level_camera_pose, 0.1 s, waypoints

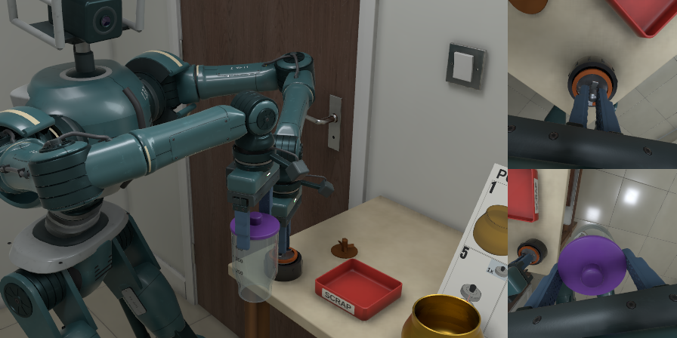R -5 566 966, -1 100 0, -40 0 -92, 82. L 51 717 1159, 0 100 -1, -34 -1 -94, 12. Base. Camera 781, 0 43 90, 100 1 0
R499641491499600500460500408082 L513679540500600499466499406012 B500500500

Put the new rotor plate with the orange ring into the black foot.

R499641492499600500461499408070 L513683540500600500467499406007
